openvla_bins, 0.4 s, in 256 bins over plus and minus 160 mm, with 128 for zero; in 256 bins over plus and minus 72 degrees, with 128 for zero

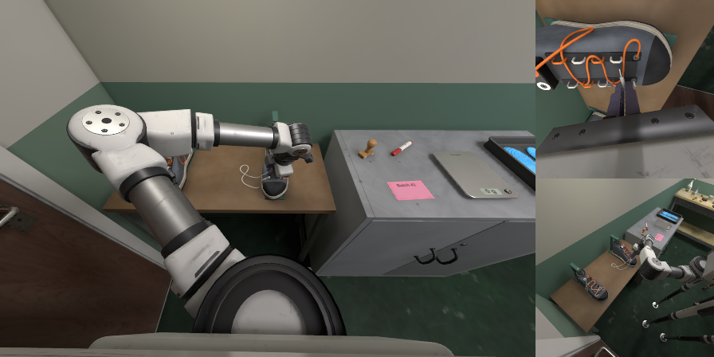R 11 -30 656, -29 30 91, 24 94 -24, 5. Base. Camera 602, 0 -63 -77

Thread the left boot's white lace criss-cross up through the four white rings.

141 125 135 130 135 134 0 128 128 128
